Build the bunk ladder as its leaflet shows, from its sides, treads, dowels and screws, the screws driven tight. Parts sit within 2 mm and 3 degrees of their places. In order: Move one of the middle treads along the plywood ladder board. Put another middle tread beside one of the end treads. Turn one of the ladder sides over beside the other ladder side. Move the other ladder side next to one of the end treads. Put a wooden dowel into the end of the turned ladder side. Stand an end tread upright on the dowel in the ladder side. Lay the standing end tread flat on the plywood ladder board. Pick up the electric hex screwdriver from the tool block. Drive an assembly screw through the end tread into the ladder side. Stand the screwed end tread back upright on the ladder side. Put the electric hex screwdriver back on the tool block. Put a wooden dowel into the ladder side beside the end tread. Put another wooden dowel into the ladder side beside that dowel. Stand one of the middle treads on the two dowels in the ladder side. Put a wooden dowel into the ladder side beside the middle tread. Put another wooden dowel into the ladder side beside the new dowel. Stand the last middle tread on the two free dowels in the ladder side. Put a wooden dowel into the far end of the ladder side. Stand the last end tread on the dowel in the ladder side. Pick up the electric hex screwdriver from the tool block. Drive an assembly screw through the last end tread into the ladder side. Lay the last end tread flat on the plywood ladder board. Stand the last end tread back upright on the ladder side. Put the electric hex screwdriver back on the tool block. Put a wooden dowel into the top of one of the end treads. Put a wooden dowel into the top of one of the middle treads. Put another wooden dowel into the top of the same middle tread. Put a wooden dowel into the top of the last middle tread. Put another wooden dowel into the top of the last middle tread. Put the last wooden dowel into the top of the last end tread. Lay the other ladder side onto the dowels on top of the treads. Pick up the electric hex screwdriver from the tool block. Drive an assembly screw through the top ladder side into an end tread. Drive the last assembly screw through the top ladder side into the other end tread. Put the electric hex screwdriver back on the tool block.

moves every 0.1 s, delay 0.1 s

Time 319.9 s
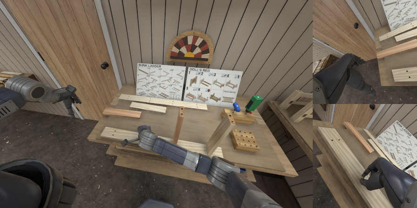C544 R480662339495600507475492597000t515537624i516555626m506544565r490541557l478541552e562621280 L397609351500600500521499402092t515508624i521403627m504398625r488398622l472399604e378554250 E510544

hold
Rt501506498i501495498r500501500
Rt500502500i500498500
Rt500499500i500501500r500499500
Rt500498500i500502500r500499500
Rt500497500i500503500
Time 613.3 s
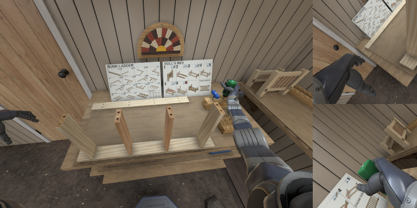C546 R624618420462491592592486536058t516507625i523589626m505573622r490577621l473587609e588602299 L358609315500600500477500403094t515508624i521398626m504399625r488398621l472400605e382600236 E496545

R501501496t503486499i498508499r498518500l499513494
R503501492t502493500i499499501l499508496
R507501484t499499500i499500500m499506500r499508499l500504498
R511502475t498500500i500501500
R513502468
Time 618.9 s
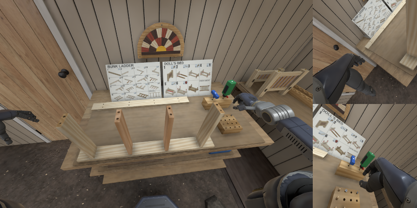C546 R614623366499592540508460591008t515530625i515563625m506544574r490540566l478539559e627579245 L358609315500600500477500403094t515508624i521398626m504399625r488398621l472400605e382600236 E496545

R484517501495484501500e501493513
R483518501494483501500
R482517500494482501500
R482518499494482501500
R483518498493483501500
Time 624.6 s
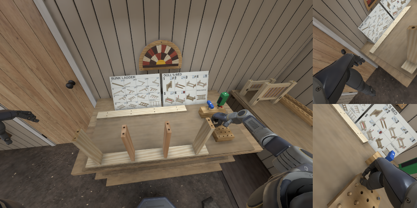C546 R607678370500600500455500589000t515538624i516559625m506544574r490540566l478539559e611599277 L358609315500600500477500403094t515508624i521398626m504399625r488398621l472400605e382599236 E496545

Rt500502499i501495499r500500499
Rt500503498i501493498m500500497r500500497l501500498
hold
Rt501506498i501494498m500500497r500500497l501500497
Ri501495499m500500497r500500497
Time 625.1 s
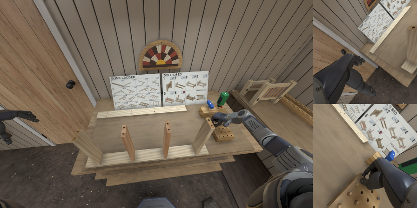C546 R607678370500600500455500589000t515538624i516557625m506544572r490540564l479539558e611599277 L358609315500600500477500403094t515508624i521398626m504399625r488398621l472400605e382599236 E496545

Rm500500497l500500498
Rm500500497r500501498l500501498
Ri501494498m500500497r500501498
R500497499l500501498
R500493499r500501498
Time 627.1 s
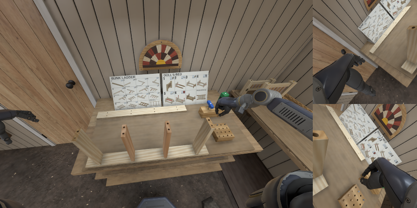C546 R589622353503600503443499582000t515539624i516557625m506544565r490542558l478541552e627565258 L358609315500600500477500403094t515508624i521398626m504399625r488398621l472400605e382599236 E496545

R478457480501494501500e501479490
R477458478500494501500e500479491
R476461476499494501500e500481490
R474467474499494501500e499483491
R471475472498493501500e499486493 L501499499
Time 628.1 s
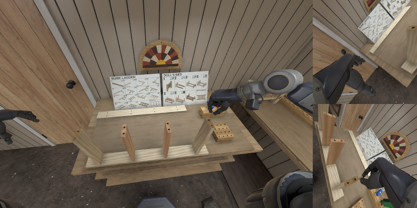C546 R564601333500600500428500569000t515539624i516557625m506544565r490542558l478541552e627553252 L358609315500600500477500403094t515508624i521398626m504399625r488398621l472400605e382599236 E496545

R500503498
hold
hold
hold
hold
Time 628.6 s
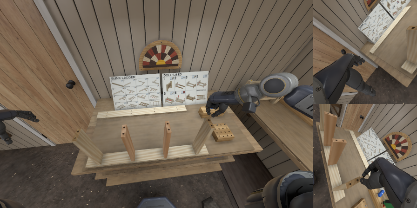C546 R564602333500600500428500569000t515539624i516557625m506544565r490542558l478541552e627553252 L358609315500600500477500403094t515508624i521398626m504399625r488398621l472400605e382599236 E496545

R503503498505499503500
R504507497509499506500t502508497
R504507496507500505500
R502505497
R501504499
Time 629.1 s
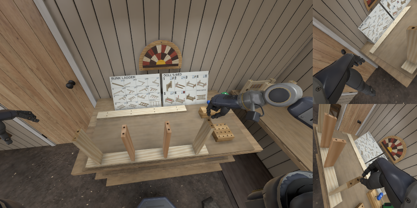C546 R564605332494599509428489568000t516539624i516557625m506544565r490542558l478541552e628561246 L358609315500600500477500403094t515508624i521398626m504399625r488398621l472400605e382600236 E496545

R500504500
hold
hold
hold
hold
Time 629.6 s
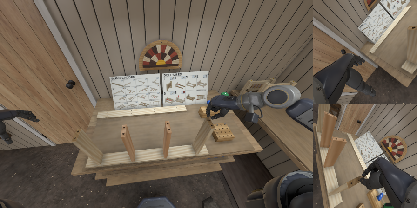C546 R565606332494599509428490568000t516539624i516557625m506544565r490542558l478541552e628562245 L358609315500600500477500403094t515508624i521398626m504399625r488398621l472400605e382599236 E496545

hold
Rt500504499i500497499
Rt500501500i500499500
Rt500498500i500502500
Rt500497500i500503500
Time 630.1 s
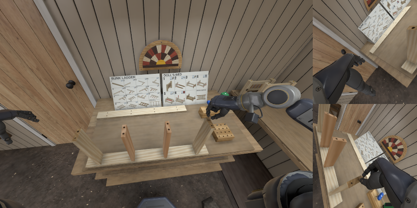C546 R565606332494599509428490568000t515537624i516558626m506544565r490542558l478541552e628562245 L358609315500600500477500403094t515508624i521398626m504399625r488398621l472400605e382599236 E496545

Rt500496500i499504500
Rt500494500i499505500m500500502r500500502l500500502
Rm500501504r500499504
Rm500501504l501499505
Rm500501504r500500504
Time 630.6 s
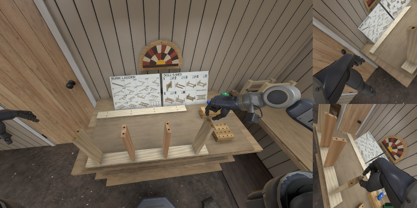C546 R565606332494599509428490568008t515531624i515563626m506545568r490541561l478540555e628562245 L358609315500600500477500403094t515508624i521398626m504399625r488398621l472400605e382599236 E496545

Rm500500502r500501503l500499504
Rm500500502r500500502l500499502
Rm500500502r500500502l500500502
hold
Rm500500502r500499501
R501498499r500499501
R501495499m500499501e500495500
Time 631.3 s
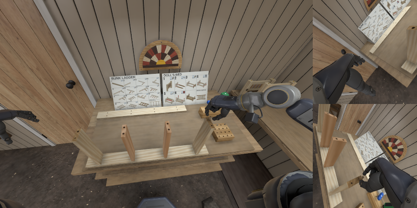C546 R565605332494599509428490568009t515531624i515564626m507545573r490541565l479540559e628562245 L358609315500600500477500403094t515508624i521398626m504399625r488398621l472400605e382599236 E496545

R500493499498500499500m500499501e499487505
R500493500493500495500e498479516
R497494502492500494500m500499501e497480522
R494496504e497487517
R493499505
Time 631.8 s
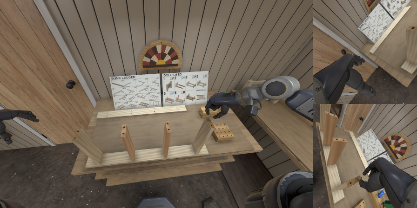C546 R564603333500600500427500569008t515531624i515564626m507544574r490540566l479540559e627553252 L358609315500600500477500403094t515508624i521398626m504399625r488398621l472400605e382599236 E496545

R493500504
R496502502
R498506500
R500510498
R501513497
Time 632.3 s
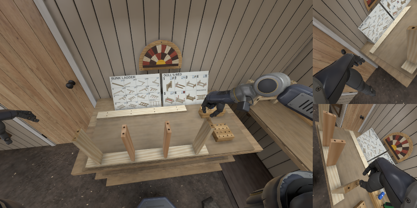C546 R561604335500600500427500569008t515531624i515564626m507543574r490540566l479540559e627554255 L358609315500600500477500403094t515508624i521398626m504399625r488398621l472400605e382599236 E496545

R501515497t500499500
R501517498t501498501
R501520498
R501522497t502496502e501508498
R501522498t503496502e501506498
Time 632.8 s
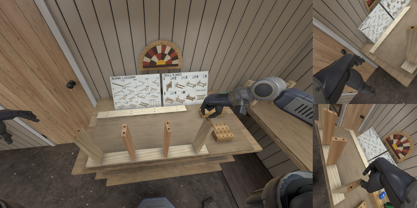C545 R561607335500600501428499569005t512533623i515564626m507543574r490540566l479540559e627555256 L358609316501600500477500403094t515508624i521398626m504399625r488398621l472400605e382600238 E496545

R502520499t505494503e502508497
R502519499
Rt507493504
Rt508491504
hold
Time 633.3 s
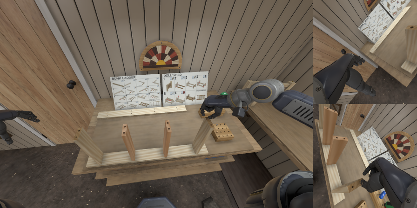C545 R562608335501600502428500569005t512534624i515564626m507543574r490540566l479540559e627555257 L358609316501600500477501403094t515508624i521398626m504399625r488398621l472400605e382600238 E496545

Rt509490503
hold
R502517499t509490503
R502513498t510490503
R502506498t510489503
R502496498t510489502
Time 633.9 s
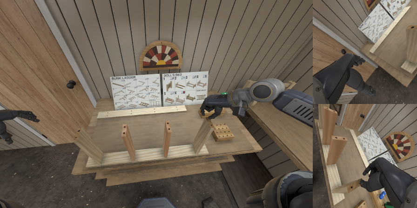C546 R562608335501600501427500569007t514532624i515564626m507543574r490540566l479540559e627555256 L358609316500600500477500403094t515508624i521398626m504399625r488398621l472400605e382600237 E496545

R507493501
R514495507500502501500t499500499
R521505512500503501500t493506499e500507503
R528518517500502500500t493507498e500513506
R532528519500502500500t495505499e501518504
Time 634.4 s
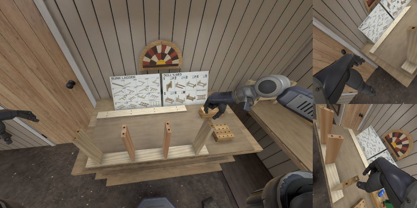C546 R568608339500600500429500570013t518526626i515564626m507543574r490540566l479540559e627558256 L358609315500600500477500403094t515508624i521398626m504399625r488398621l472400605e382599236 E496545

R533533517501502500500t498503499e501523502
R533535513501502500500e500526500 Le500499500
R533537508501502500500e500525497
R532538505e499525497
R532539503501501500500e498526496
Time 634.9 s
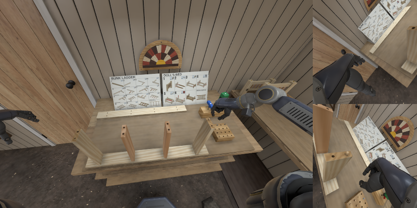C546 R586627346499600500431500573008t515530624i515564626m507543574r490540566l479540559e627571255 L358609315500600500477500403094t515508624i521398626m504399625r488398621l472400605e382599236 E496545

R532540502e497525497
R533540501500501500500
R533539501
R533538501500501499500
R533538501500501499500e493520509
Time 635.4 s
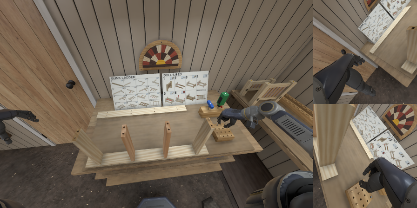C546 R603648348499600500432499574008t515530624i515564626m507543574r490540566l479540559e624585255 L358609315500600500477500403094t515508624i521398626m504399625r488398621l472400605e382599236 E496545

R533538501e492518512
R532537502e490519516
R532535503e488518519
R526529502500501499500e489514518
R518519501e492508513
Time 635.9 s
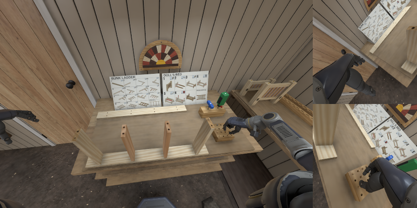C546 R621668349499600500433500574008t515530624i515564626m507543574r490540566l479540559e619595263 L358609315500600500477500403094t515508624i521398626m504399625r488398621l472400605e382599236 E496545

R510510499e495504507
R504503499501500500500e498501503
hold
hold
hold
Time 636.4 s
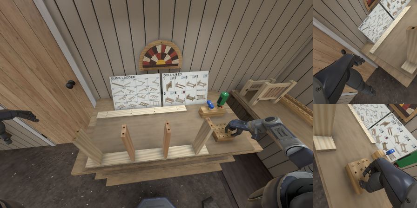C546 R624672350499600501433499575008t515530624i515564626m507543574r490540566l479540559e618596265 L358609315500600500477500403094t515508624i521398626m504399625r488398621l472400605e382599236 E496545

hold
R501505499500501499500
R501510499499501499500
R500512499
R500511500
hold
